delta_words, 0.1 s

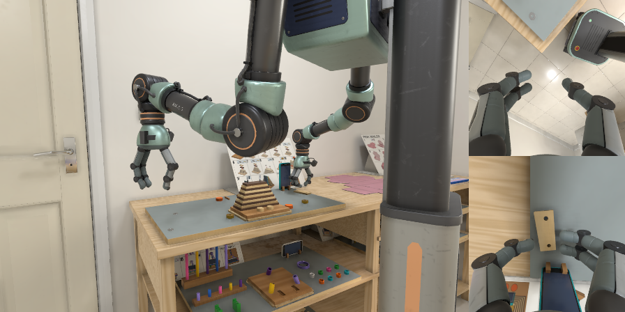R 312 276 1263, 0 100 0, -81 -1 -59, 35, tips 0 -26 130, 12 26 131, -12 26 131. L -203 135 689, 0 100 -1, 92 0 -39, 48, tips 0 33 146, 12 -32 146, -12 -32 146. Base. Camera 326, 0 10 99, 100 2 0

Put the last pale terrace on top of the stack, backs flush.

R right 1 down 6 ccw 3 open 1t500500500i500500500m500500500 L near 1 tipaway 0 open 1t500500499i500500500m500500500 B500500500
